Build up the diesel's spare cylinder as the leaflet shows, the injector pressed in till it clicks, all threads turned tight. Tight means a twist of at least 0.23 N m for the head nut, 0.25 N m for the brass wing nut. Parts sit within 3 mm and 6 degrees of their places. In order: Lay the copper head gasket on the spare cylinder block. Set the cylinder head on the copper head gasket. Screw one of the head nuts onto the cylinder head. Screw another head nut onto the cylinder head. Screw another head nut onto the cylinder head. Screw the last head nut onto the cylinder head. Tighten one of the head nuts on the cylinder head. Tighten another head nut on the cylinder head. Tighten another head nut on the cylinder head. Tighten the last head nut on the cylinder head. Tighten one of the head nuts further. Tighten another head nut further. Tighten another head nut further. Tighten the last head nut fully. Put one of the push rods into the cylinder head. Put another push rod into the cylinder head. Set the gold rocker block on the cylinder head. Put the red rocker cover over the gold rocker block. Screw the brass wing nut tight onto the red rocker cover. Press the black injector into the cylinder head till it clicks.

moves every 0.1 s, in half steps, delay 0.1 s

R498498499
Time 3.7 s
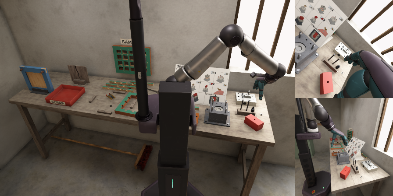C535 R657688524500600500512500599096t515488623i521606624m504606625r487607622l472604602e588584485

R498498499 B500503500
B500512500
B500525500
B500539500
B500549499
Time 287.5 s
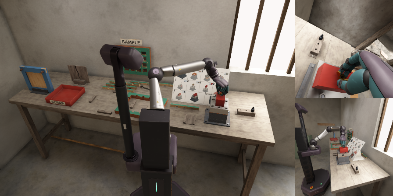C535 R616711562500600500585500447009t515532625i523556625m506558625r490543556l478542551e505666554

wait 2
Rt501507498i499496499m500496498
Rt500502500i500499500m500499500
Rt500499500i500501500m500501500
Rt500497500i500503500m500503500
Rt501495500i500505500m500505500
Rt501485500i501519500m500518500r500499502l501498502
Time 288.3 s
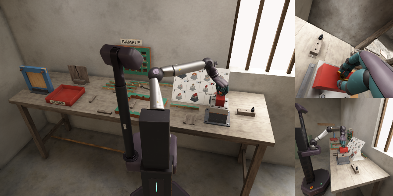C535 R616711562501600500584500446013t514530625i523558625m506559625r490543556l478542551e505666555

R499498497i500520500m500517500r500498506l500499503
Rt500491499i500513500r500500505l500498506
Rr500499503
Rr500500502l500500503
Rr500500502l500500502
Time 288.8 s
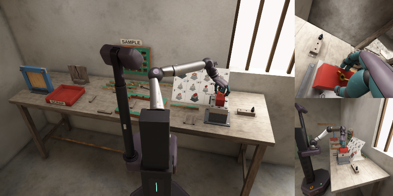C535 R616712562500600500584500446046t515516624i524578625m506578625r490541562l478539557e505666555

Rr500500502
Rr500500502
Rl501500501
R499498497r500500502
R499496497r500499501
R499494497
R499494497
R501494498
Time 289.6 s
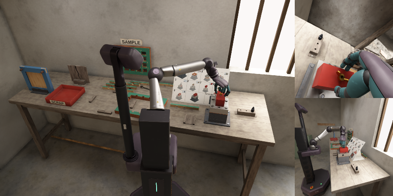C535 R616711562500600500584500446047t515516624i524578625m506578625r490540566l479539560e505666555

R501494498
R504494500
R520496510
R541498517
R557500510
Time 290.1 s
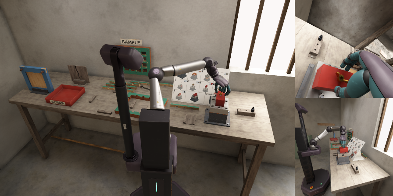C535 R617710563500600500584500446047t515516624i524578625m506578625r490540566l479539559e506666554

R560500494
R550500471
R535500458
R517498447
R501498444t499503500e491488492
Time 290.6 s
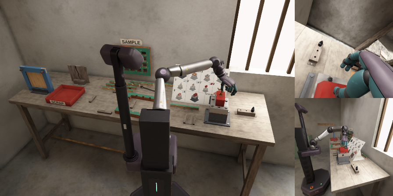C535 R628710561500600500584500447049t516513624i524578625m506578625r490540566l479539559e516667555

R480500451e474488494
R464500462t497504500e459486494
R452500479e452488495
R449500495e450492498
R453500516t495499500e457500502
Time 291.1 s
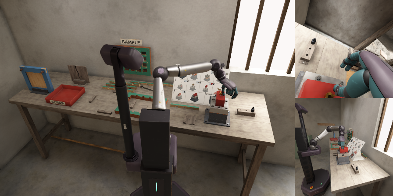C535 R624710553500600500584500446044t517519624i524578625m506578625r490540566l479539559e511664553

R462500533t496497500e468506507
R480500546t497495500e489514510
R498500550t499494500e509518512
R520500545t501493500e528520512
R536500533t503494501e542518511
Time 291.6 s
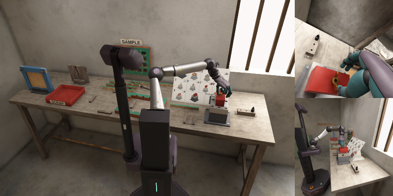C535 R618710559500600500584500446044t511519624i524578625m506578625r490540566l479539559e506665554

R547500514t505496501e550514506
R550500497t506499501e550508502
R544500477t506502500e541502497
R534500462t505504500e527496493
R515498451t504506500e508490491
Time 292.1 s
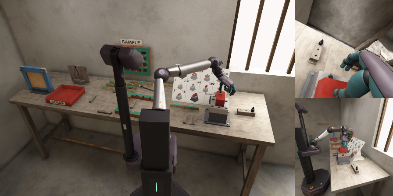C535 R626711562500600500585500447053t514510625i524578625m506578625r490540566l479539559e515668555

R499498446t502507500e492484490
R478498452t500508499e472482493
R463500464t497508499e459484494
R453500481t495505499e452488495
R449500500t494502500e452494499
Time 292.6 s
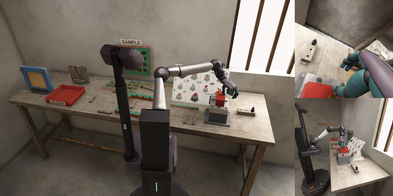C535 R626711553500600500584500446045t521517624i524578625m506578625r490540566l479539559e513665553

R454500519t494499500
R464500537t495496500
R484502546t496494501
R503502550t498493501
R523502544t501492501
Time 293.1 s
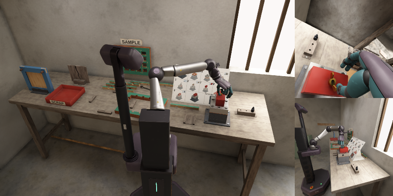C535 R618711557500600500584500446041t512522623i524578625m506578625r490540566l479539559e505665554

R537500531t503493501
R547500512t505495501
R551498493t506499500
R544498473t506502500
R532498458t505505500
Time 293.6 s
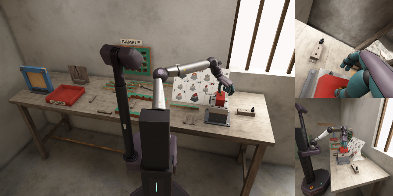C535 R624711563500600500585500447053t512510625i524578625m506578625r490540566l479539559e513668555

R514498450t503507500
R494500448t501508500e488488493
R475500455t499508499e469488493
R459500467t498507499e456488495
R451500485t496505499e451490496
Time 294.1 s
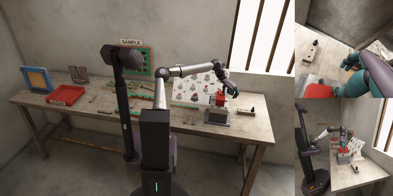C535 R627711554500600500584500446048t520515625i524578625m506578625r490540566l479539559e514665553

R450500503t495502500e452494499
R456500523t494498500e462502505
R468500539t495495501e476510509
R487500548t496493501
R505502550t498492501
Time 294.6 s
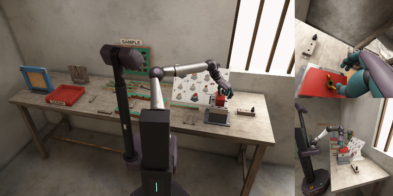C535 R618711555500600500584500446040t514523623i524578625m506578625r490540566l479539559e506664553

R526500539t501492500
R538500523t503494500
R532500509t505496500
Rt506499501
R507498500t506502501
